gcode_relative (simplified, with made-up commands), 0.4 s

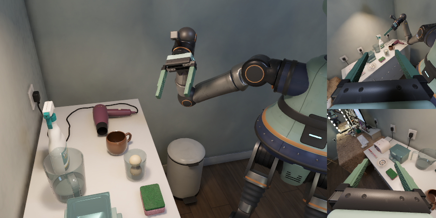R 360 -403 350, 85 26 -45, 13 -94 -31, 80. L 326 70 426, 15 -98 -14, -98 -12 -16, 80. Camera 963 -95 729, -74 -41 -54, -50 86 3

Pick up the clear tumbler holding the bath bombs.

T1 G91 G1 X2.5 Y-37.5 Z-90.1 A-6.5 B7.0 C-9.1 S80.0
